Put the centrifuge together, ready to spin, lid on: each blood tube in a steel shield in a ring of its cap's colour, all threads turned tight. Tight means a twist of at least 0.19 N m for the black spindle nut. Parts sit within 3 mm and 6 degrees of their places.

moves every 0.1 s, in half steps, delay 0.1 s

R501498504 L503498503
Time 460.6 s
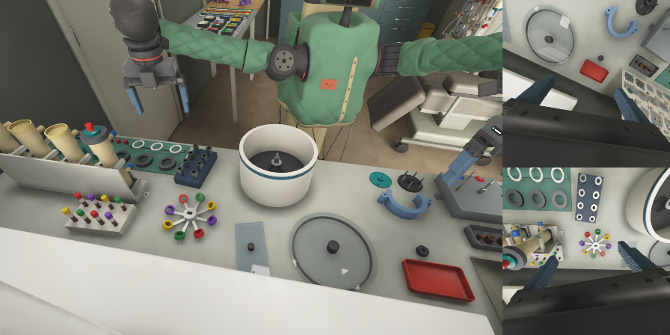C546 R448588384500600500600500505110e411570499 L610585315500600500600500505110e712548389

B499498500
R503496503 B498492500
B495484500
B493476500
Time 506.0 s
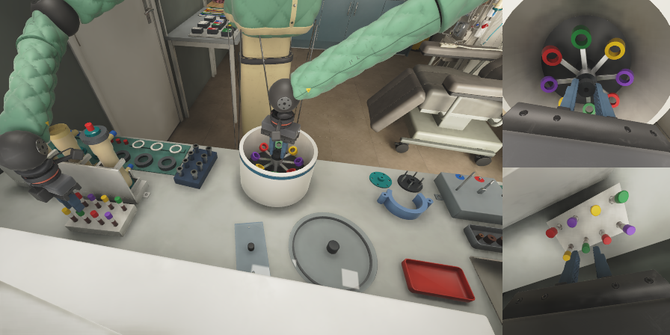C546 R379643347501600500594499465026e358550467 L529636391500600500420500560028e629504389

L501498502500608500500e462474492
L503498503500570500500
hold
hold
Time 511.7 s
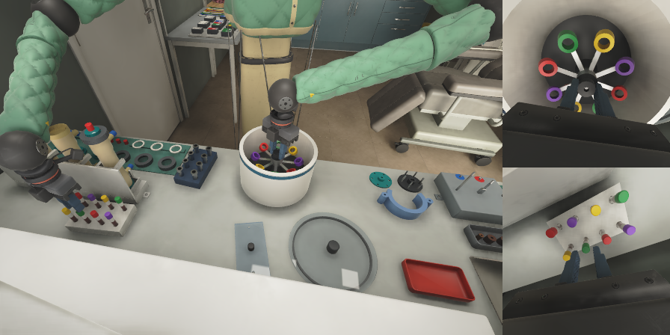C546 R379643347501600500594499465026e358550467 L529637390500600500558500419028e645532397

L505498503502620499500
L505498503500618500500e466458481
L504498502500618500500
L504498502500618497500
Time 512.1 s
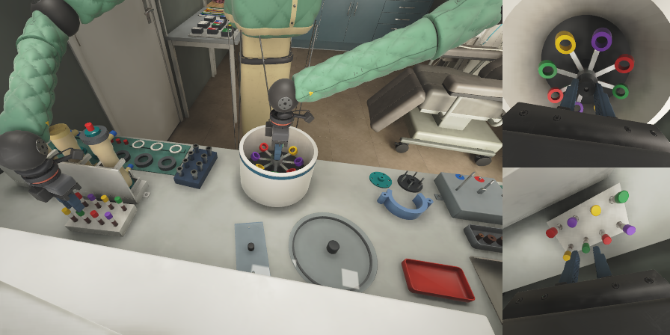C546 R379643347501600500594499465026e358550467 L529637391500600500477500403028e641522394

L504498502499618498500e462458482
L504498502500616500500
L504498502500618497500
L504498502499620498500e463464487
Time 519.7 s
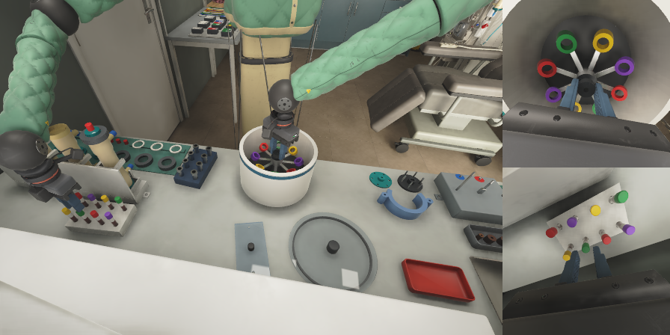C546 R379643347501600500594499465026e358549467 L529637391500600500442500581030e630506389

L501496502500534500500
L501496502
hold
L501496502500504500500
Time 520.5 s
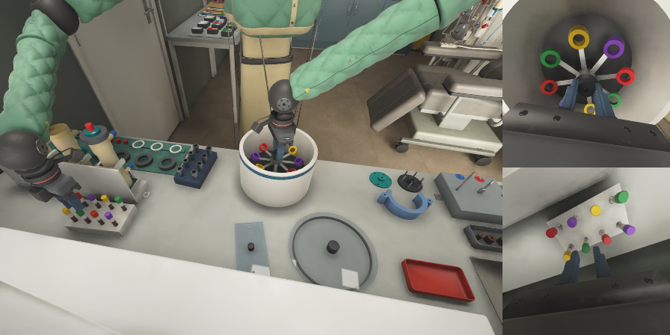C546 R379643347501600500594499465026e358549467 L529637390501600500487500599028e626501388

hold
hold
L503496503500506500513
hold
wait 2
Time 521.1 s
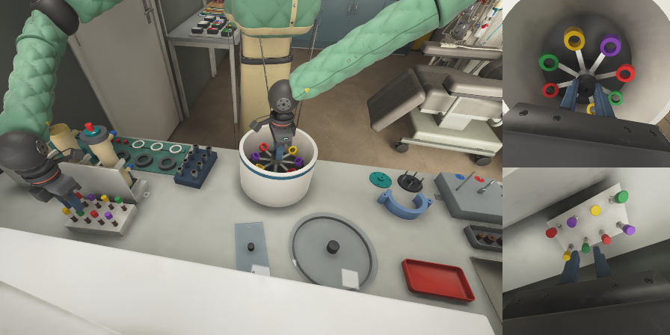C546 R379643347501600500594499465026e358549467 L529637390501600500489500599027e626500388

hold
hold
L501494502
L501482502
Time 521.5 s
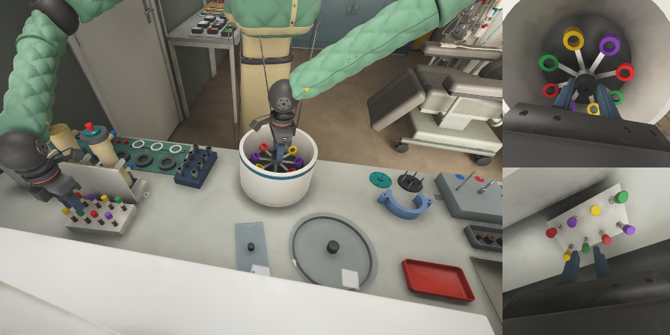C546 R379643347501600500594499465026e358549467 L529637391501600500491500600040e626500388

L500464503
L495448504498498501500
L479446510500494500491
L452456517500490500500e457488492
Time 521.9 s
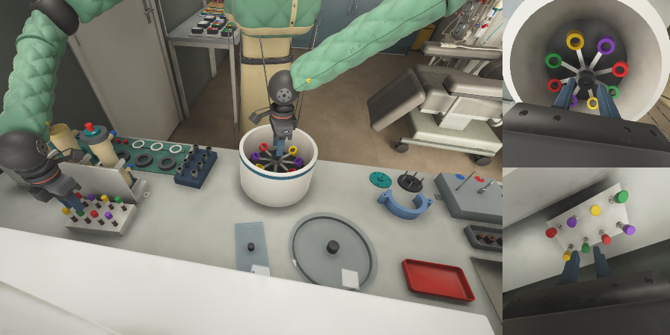C546 R379643347501600500594499465026e358549467 L528629391500600500490500600040e627496388

L424468525500486500500e426500486
L407474529500482500500e415510485
L396476532500480500500e410518487
L396486535500480500500e407528489
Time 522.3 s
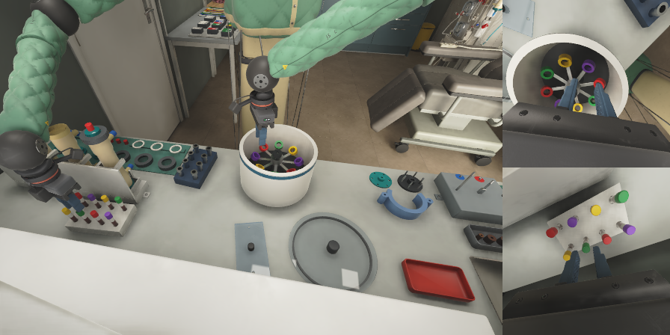C546 R379643347501600500594499465026e358549467 L512623395501600500480500598031e616493386

L396496535500478500500e397532492
Re511516488 L398512534498478501500e397542495
Re514516486 L404532531498478501500e402556499
L411548531500478503500e405568504
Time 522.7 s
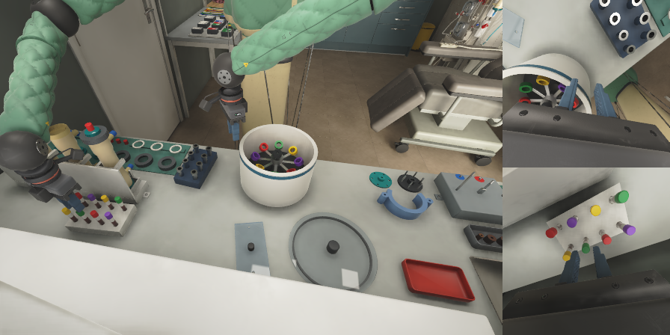C546 R379643347501600500594499465026e357550467 L490624402501600500465500594031e596498385

L418564530498478501500
L424572527498478501500
L428572526500482500500e440616519
L436568523500484500500e457626523
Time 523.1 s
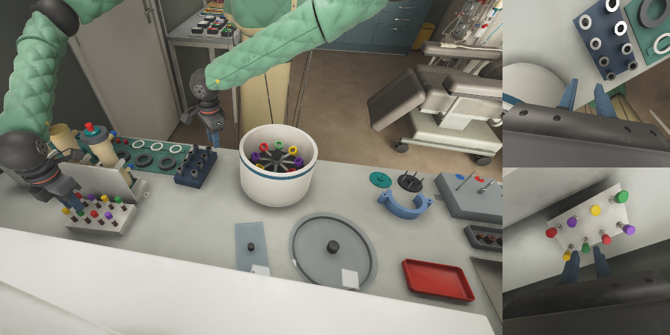C546 R379643347501600500594499465026e358550467 L473638407501600500450500587031e578511386

L451558520498488501500e477620525
L471538512e487590522
L488526507498498501500
hold
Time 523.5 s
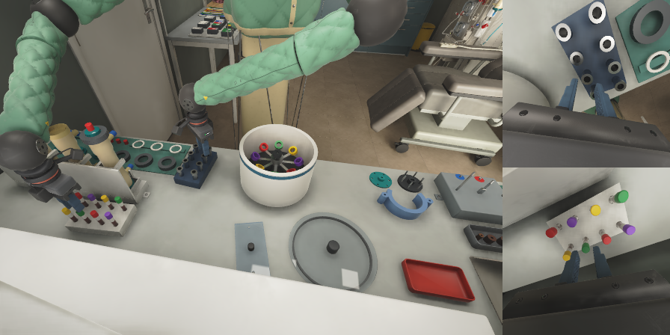C546 R379643347501600500594499465026e358550467 L463650410501600500444500583031e573535391

hold
hold
L501506502
L500516500
L500520500
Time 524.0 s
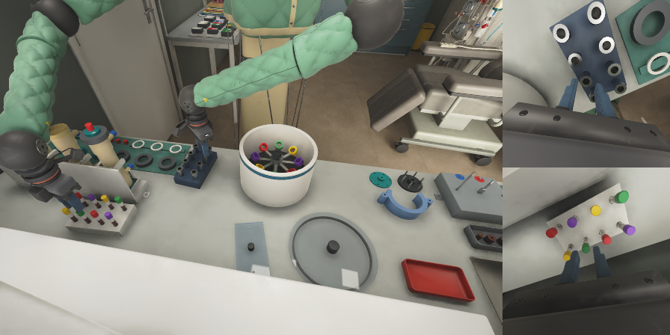C546 R379643347501600500594499465026e358550467 L463651410501600500444500583031e572536391

L503516500
L504510502
L503504503
hold
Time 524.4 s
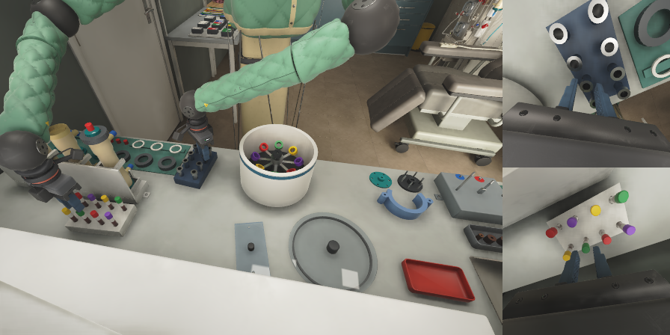C546 R379643347501600500594499465026e358550467 L463654410501600500444500583031e572538392

L501498502
L501498502500500500468
hold
hold
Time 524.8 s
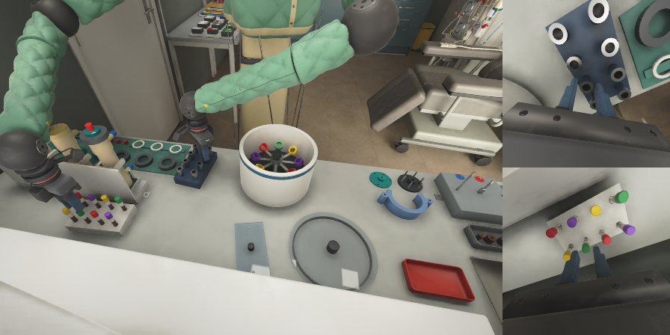C546 R379643347501600500594499465026e358550467 L463655410501600500444500583026e572538392

hold
L503488503
L503474503
L503452500
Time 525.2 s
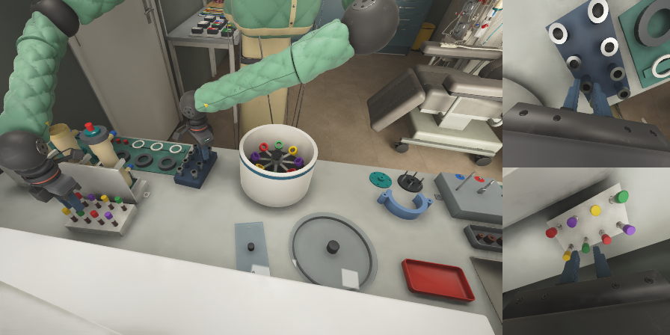C546 R379643347501600500594499465026e358550467 L463654410501600500444500583023e572538392

L506428498498498501500
L522414492494496502500e518448485
L546412483488492502500e539434481
L565416472484490503500
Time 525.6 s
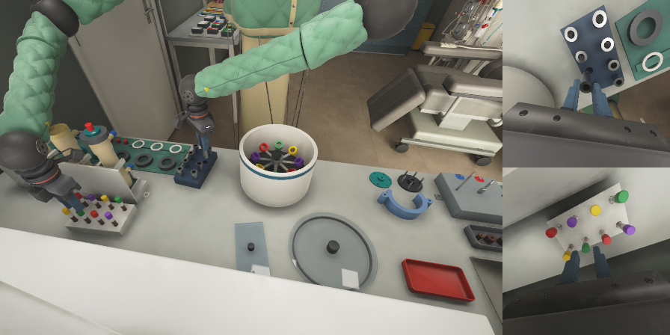C546 R379643347501600500594499465026e358550467 L467638408499600496442503581023e578525388

L575414465483488504500
L577414464481486505500
L578414463480486507500
L581420463478486505500
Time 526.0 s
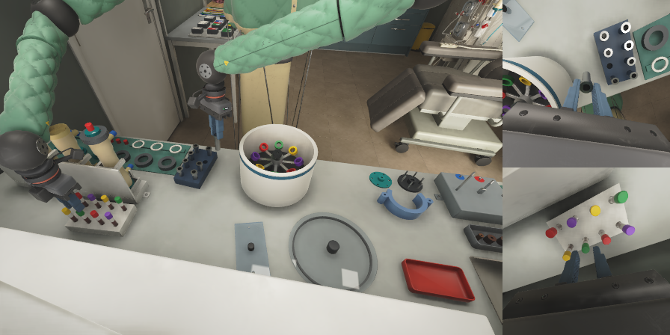C546 R380643347501600500594499465026e358550467 L482620400496598482434511575023e595511385

L588428462478486505500
L596450461478486508500
L603482461479486510500
L607514462479486510500
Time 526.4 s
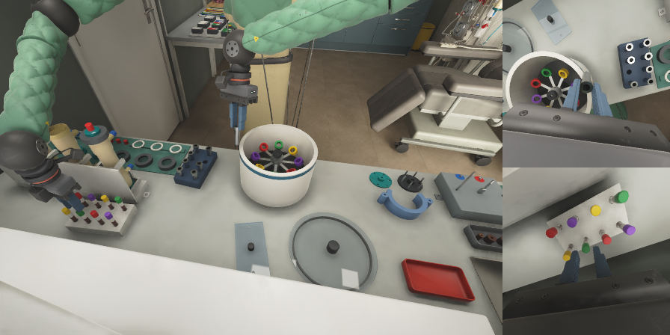C546 R379643347501600500594499465026e358550467 L499610393494595468428517567023e610502385

L606538461479486510500
L595550464481488508500
L589552467484490506500
L569544473488492505500
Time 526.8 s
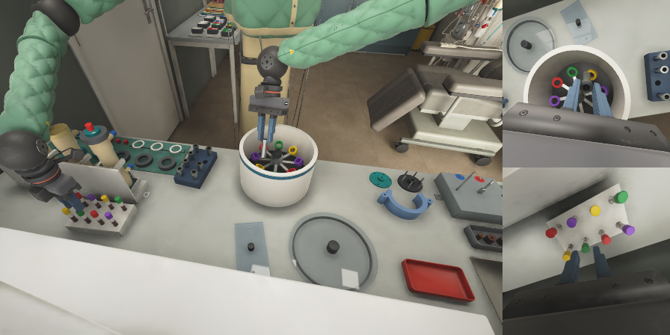C546 R380643347501600500594499465026e358550467 L519618385491589455421521557023e630506389

L543534480493496504500
L522524489
hold
hold
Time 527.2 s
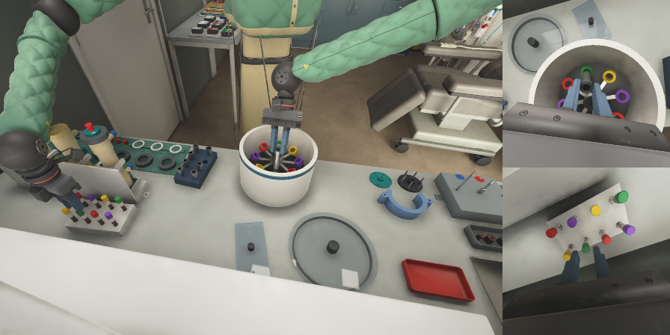C546 R379643347501600500594499465026e358550467 L527625381491587451419522554023e639512392

L501496502
hold
L502502499
L499510496
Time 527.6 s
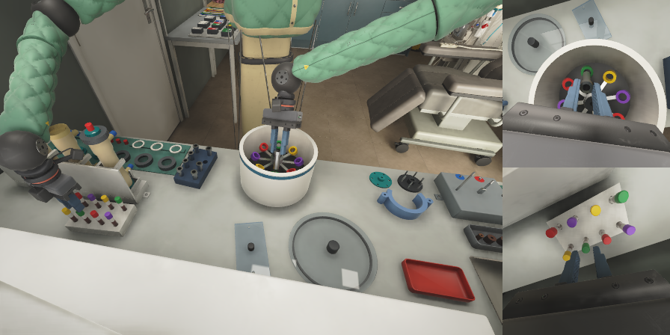C546 R379643347501600500594499465026e358550467 L527625381491587451419522554023e639512392

R501504502 L497520490500508497500
R501516502 L496530485497520490500
R501526502 L496538480496532483500
R501528502 L496542477496536480500e467512491
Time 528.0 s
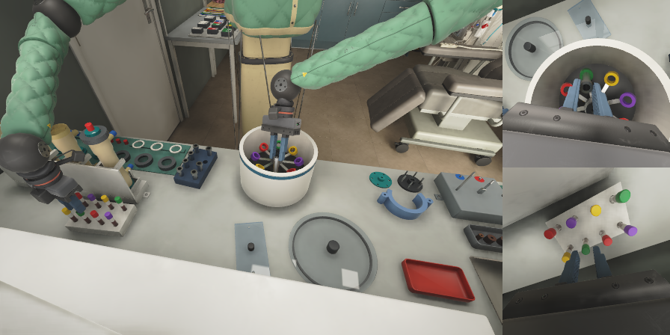C546 R379646347501600500594499465026e359551466 L526632377490587451428528564023e634512391

R503520503 L498536478497530484500e483530499
R501510504 L501528486497520490500e486526499
L502514493498512494500e485512497
Le485506497
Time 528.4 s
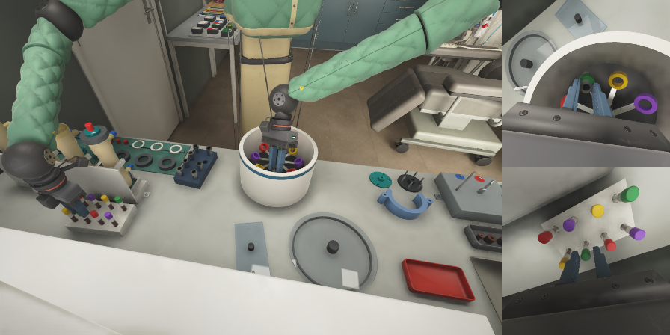C546 R379650347501600500594499465026e359553466 L525638373490587451441534573023e633516390

hold
hold
R501496502498500501474 L501498502500500500510
L501498502500500500509
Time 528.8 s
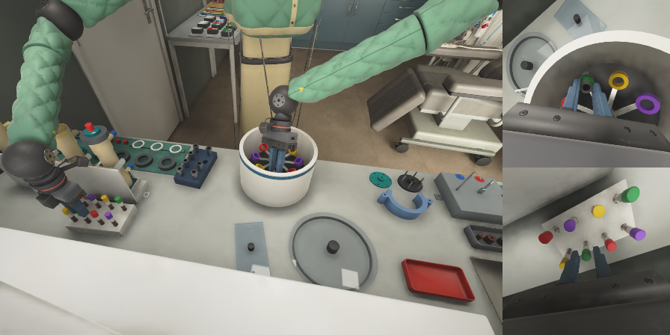C546 R379650347501600500594499465026e359553466 L525639373490587451442535574023e632516390

hold
hold
hold
hold
R501490502 L502492506
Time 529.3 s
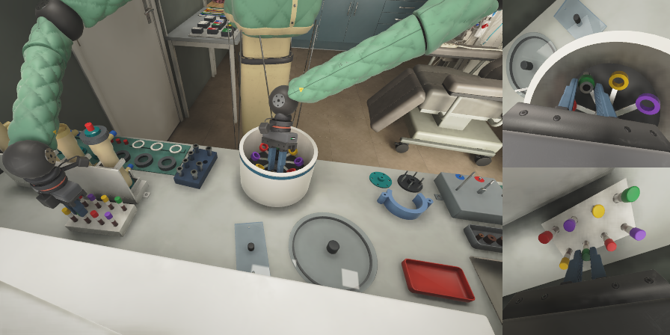C546 R379650347500600500594500465015e359553466 L525639373490587451442535574032e632516390

R501476502 L505482512
R504452502 L509466514503498500500
R504424502 L515450511507494502500
R513402503497496500500 L526442497514488504500
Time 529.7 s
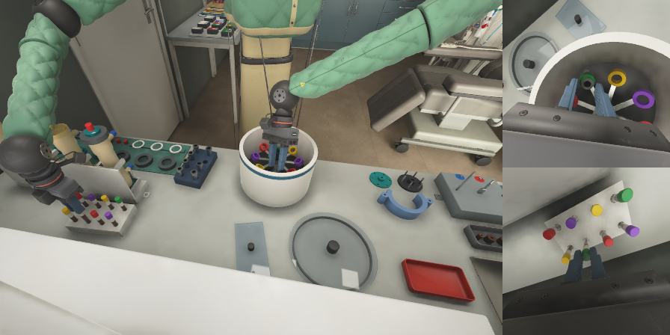C546 R379644346500600499594499465015e358551467 L526634375491587452442534574032e633513390

R525390505496494501500 L539440475522482505500
R552404512494492502500 L549446462527478504500
R578424518491490502500 L552448456529476504500
R598446527491488502500 L555452454529474504500
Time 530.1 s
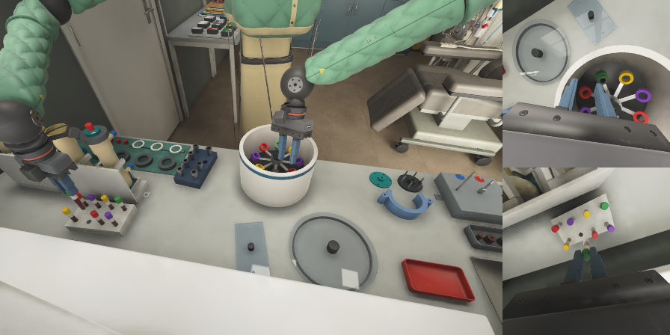C546 R387624348499600496595499469015e354542470 L534623369493594465431521570032e642502393

R605464532491488502500 L553454458530474501500
R612476534491488502500 L554454455528474500500
R612484534491488502500 L555452454527474498500
R612486534490488503500 L555454454527474498500
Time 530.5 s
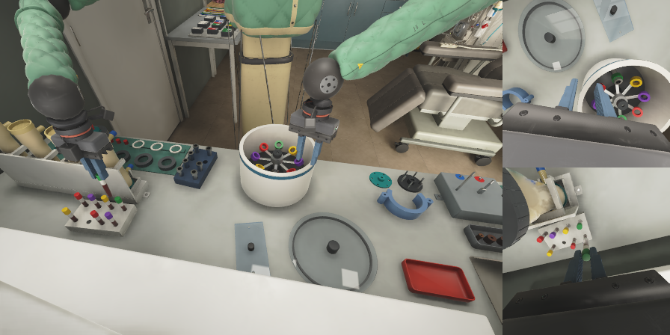C546 R408618354498599489597500478015e352540472 L545614359497599485419507558032e650494396

R612486534490488503500 L555452454524476498500
R615484534490488503500 L549458459519482497500
R609482531490488503500 L533470475509492498500
R609480531488486505500 L518482487
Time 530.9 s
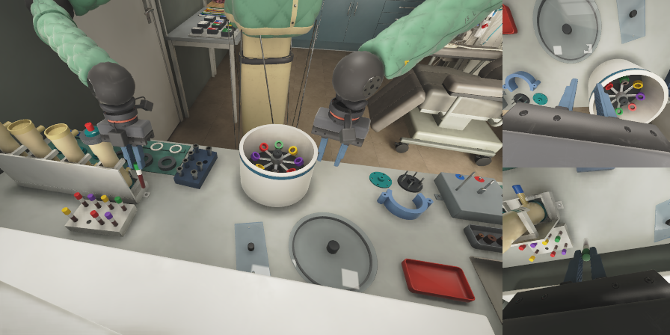C546 R431615360496598482599501486015e355544470 L555605350500600500412500547032e656490399

R611478532488486505500 L507490496
R611478532490486506500
R611478532490486506500
R612478531490488506500
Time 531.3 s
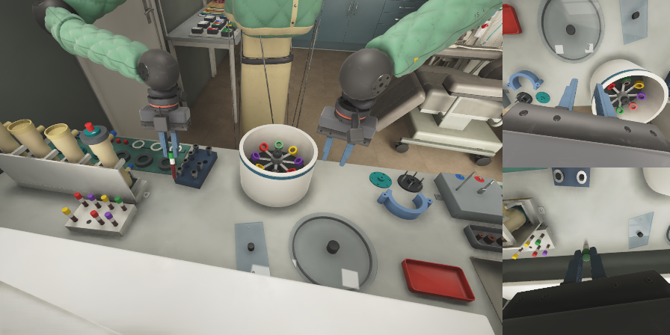C546 R457611367494596472600505497015e361553462 L556604349500600500411500546032e657490400

R612476531490488506500
R615476531490488506500
R611476530491488505500
R612478531491488505500e570556441
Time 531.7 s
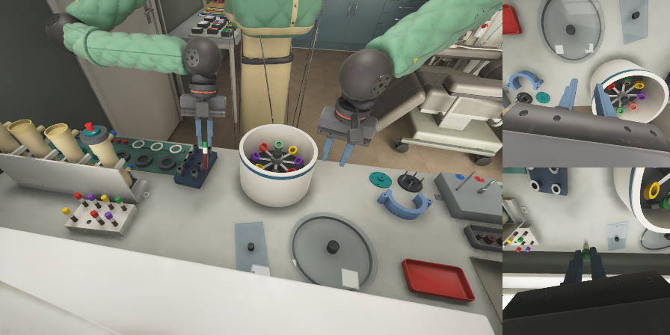C546 R477607372493594466600509504015e369560454 L556604349500600500411500546032e657490400

R614482533490488506500e579558439
R612490534491488508500e585556439
R614494533491488508500e589548435
R612508531492490506500e583518422
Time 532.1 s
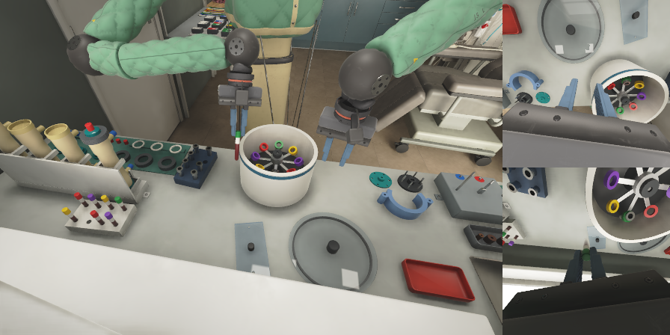C546 R499604378492591459598514512015e384571442 L556604349500600500411500546032e657490400

R611524530492490506500e578486406
R599538524492492506500e571468407
R585548520494492505500e567470421
R565548516497494503500e555478441
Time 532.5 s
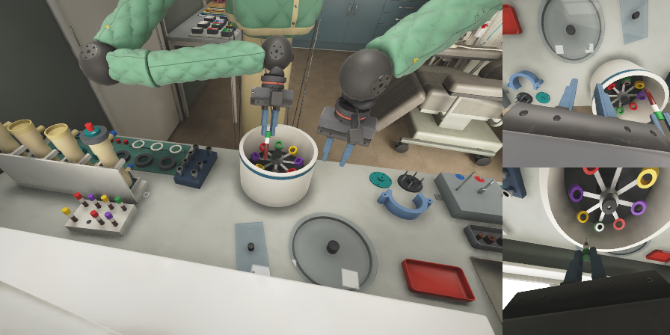C546 R523612384491587452596520517015e403569421 L556604349500600500411500546032e657490399

R538538508498496501500e535494470
R518522503 L500496503
hold
hold
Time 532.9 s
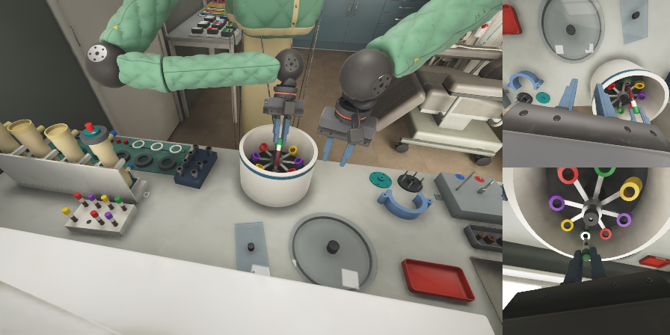C546 R528618384491587452596521519015e408569418 L557604349500600500411500546032e657490400

hold
hold
R500502503
R497506503
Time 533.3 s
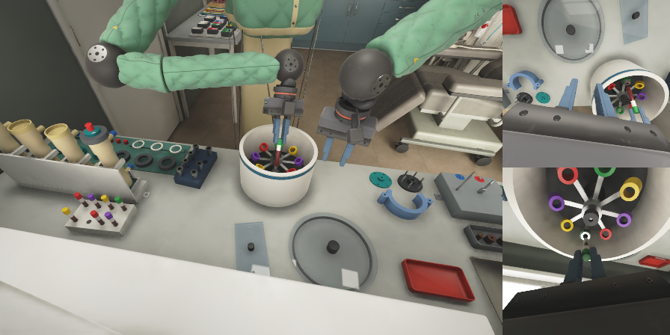C546 R528618384491587452596520519015e408569418 L556604349500600500411500546032e657490400

R496514498498502501500
R498520491
R498526486500500500500
R497530484
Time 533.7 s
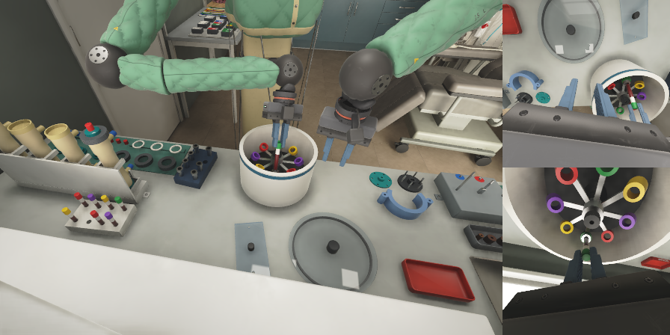C546 R527622383490587451596521518015e408570418 L556604349500600500411500546032e657490400

R496530483
R496532483
R496524485
hold
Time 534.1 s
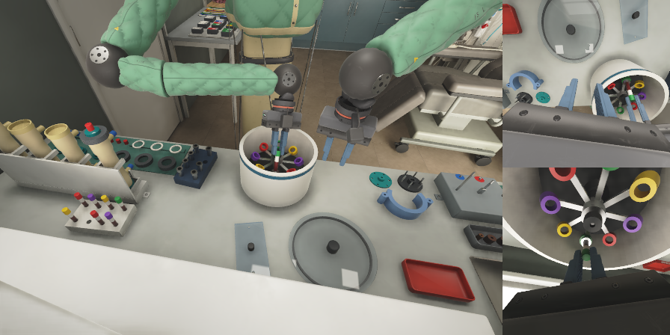C546 R527627380490587452596521518015e407571419 L556604349500600500411500546032e657490399

R499506496
hold
R500506497
R498516491500500500500
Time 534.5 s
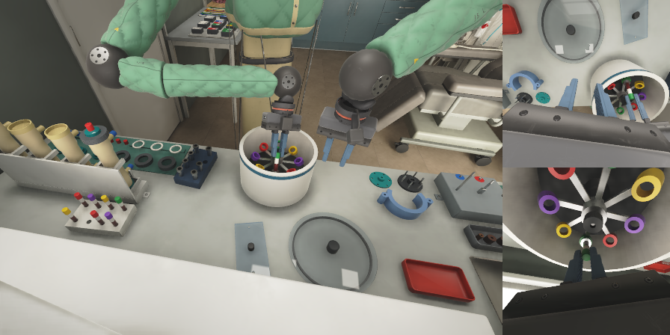C546 R527628380490587452596521518015e407571419 L556604349500600500411500546032e657490399

R496530483501500502500
R494540477
R494544477
R493538480
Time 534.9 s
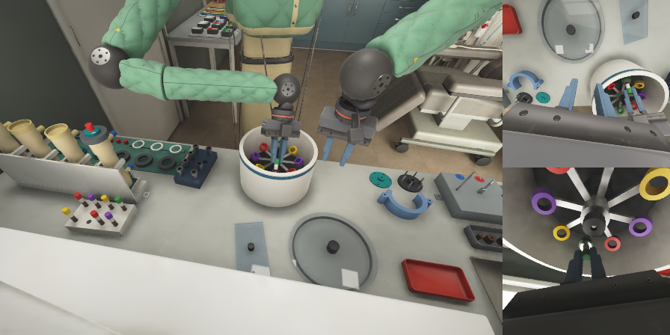C546 R526634376490588453596521519015e408572419 L557604349500600500411500546032e657490399

R496526485
R496526485
R495522488
R496510495
